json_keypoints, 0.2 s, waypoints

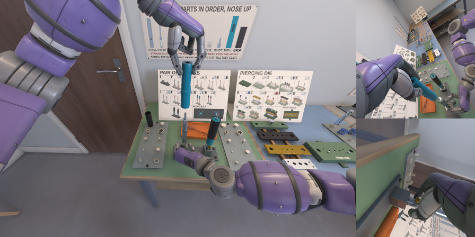R 488 41 855, 93 14 -34, -15 99 0, 16, tips 15 25 124, 15 68 125, 6 44 74, -10 40 66. L 496 47 1183, 2 -5 -100, -40 91 -5, 20, tips 16 -30 124, 23 -64 125, 6 -66 125, -10 -43 55. Base. Head 10 42. Camera 176 14 1295, 73 13 -67, 17 -99 0
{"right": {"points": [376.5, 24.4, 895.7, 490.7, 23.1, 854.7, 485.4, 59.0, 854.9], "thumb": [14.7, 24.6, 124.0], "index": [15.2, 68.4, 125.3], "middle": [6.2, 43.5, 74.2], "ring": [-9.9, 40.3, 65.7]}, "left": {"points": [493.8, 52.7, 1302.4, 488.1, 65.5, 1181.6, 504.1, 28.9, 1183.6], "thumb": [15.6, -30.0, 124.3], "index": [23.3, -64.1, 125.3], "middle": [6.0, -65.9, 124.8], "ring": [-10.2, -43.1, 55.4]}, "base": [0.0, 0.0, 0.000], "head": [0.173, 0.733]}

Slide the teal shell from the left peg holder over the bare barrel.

{"right": {"points": [376.6, 24.7, 895.7, 490.9, 23.3, 854.7, 485.6, 59.3, 854.9], "thumb": [14.8, 24.6, 123.9], "index": [15.0, 68.3, 125.3], "middle": [6.6, 43.5, 74.3]}, "left": {"points": [489.9, 48.3, 1292.4, 486.8, 53.7, 1172.0, 496.8, 31.0, 1173.2], "thumb": [17.0, -44.8, 120.0], "index": [23.0, -57.0, 122.9], "middle": [5.9, -59.2, 122.3], "ring": [-10.1, -42.6, 55.6]}}
